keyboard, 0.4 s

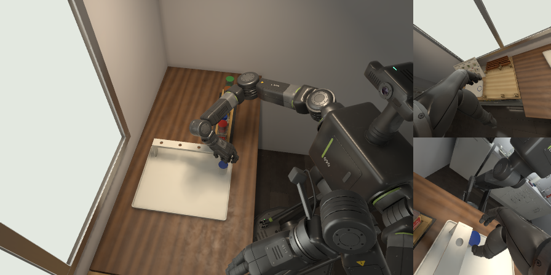R 81 1041 693, 1 100 1, 96 -1 -27, 58, tips 15 11 124, 23 83 125, 6 84 125, -10 40 66, -21 39 59. L 103 595 138, 1 100 0, 96 0 28, 96, tips 15 12 123, 21 -106 124, 4 -106 125, -13 -107 122, -28 -104 102. Base. Camera 1154, 0 79 61, 100 0 0

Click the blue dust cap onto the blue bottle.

R> a3 f17 s5 q1
